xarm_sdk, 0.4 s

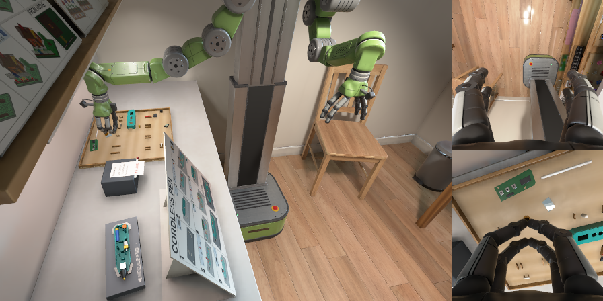R 44 -726 76, 0 -1 -100, -97 25 0, 0, tips 19 -7 146, 18 7 146, -18 6 146, -18 -5 146. L 347 171 253, 0 0 -100, 0 -100 0, 126, tips 18 74 147, 18 -74 147, -18 -74 147, -18 74 147. Base. Camera 1046 -471 734, -75 21 -63, 23 97 5
right.set_servo_cartesian([43.9, -725.7, 75.7, -180.0, -0.5, -104.2])
right.set_gripper_position(0)
right.move_thumb(18.6, -6.8, 146.3)
right.move_index(18.4, 7.2, 146.5)
right.move_middle(-18.4, 6.3, 145.6)
right.move_ring(-18.4, -5.0, 145.9)
left.set_servo_cartesian([346.9, 171.3, 253.4, -179.9, 0.0, 0.0])
left.set_gripper_position(850)
left.move_thumb(18.4, 74.0, 146.6)
left.move_index(18.4, -74.1, 146.5)
left.move_middle(-18.4, -74.1, 146.5)
left.move_ring(-18.4, 74.1, 146.5)
base.move(0.0, 0.0, 0.0)

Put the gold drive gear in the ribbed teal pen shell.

right.set_servo_cartesian([108.0, -707.8, 130.7, -179.9, -0.1, -99.2])
right.move_thumb(18.6, 2.2, 142.3)
right.move_index(18.4, -5.8, 140.0)
right.move_middle(-18.4, -5.9, 139.8)
right.move_ring(-18.4, 6.6, 140.1)
left.set_servo_cartesian([346.9, 171.6, 253.3, -180.0, 0.1, 0.0])
base.move(0.0, 0.1, 0.0)
